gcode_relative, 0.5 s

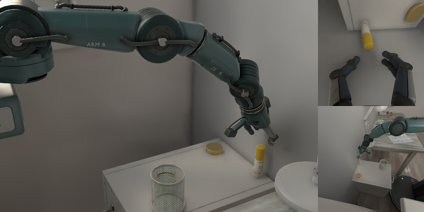R 720 -103 133, 50 20 -84, -12 98 16, 45, tips 0 -30 122, 10 30 123, -10 29 123. Camera 122 -730 616, 39 81 -43, 90 -44 -1

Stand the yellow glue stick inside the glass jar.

G91 G1 X3.0 Y-0.5 Z-3.6 A0.0 B0.0 C0.0 S40.6
M100 (thumb) 0.0 4.0 0.1
M100 (index) 0.0 -3.9 -0.1
M100 (middle) 0.0 -4.3 0.0
